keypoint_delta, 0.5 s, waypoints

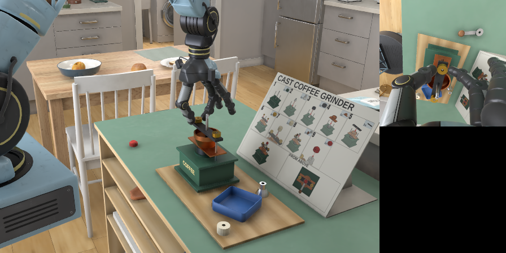R 27 474 1194, 0 100 0, 80 0 59, 24, tips 0 -26 176, 30 106 170, 0 22 178, -30 106 170. Camera 1445, 0 39 92, 100 0 0

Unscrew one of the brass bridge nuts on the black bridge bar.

R500499500499501542501500459t500502500i500518487m500499500r500519487
